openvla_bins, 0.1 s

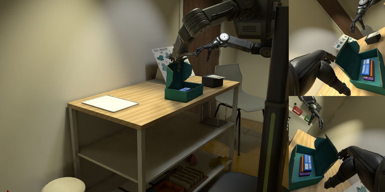R 392 -262 1993, -41 91 12, -88 -35 -32, 76, tips 12 -5 105, 18 84 106, 3 84 105, -10 84 102, -23 83 88. L 193 -182 1717, -1 74 67, 11 67 -74, 81, tips 13 11 103, 18 -88 105, 3 -90 106, -10 -90 102, -24 -88 86. Base. Camera 1339, -1 -96 -27

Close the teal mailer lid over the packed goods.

120 127 129 128 129 124 234 128 129 128 128 127 128 128 126 128 128 128 128 128 127 128 124 126 135 124 129 124 255 128 122 130 128 131 129 128 131 128 128 130 128 128 130 129 128 128 128
